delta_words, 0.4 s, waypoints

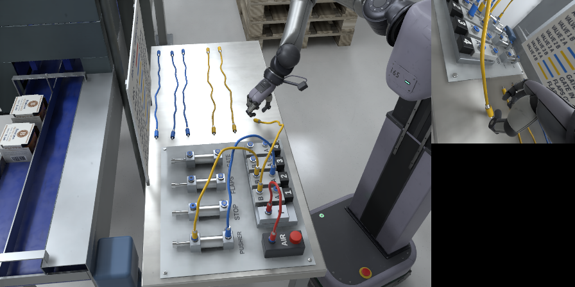R 129 848 927, -2 100 3, -85 0 -53, 13, tips 14 21 90, 14 58 91, 5 37 62, -8 34 56. Base. Camera 893, -1 73 69, 100 1 0

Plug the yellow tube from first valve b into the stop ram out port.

R left 2 down 30 away 4 tipaway 3 cw 3 tipleft 2 close 6t500502500i501496499m500500499r500500499 B500500500
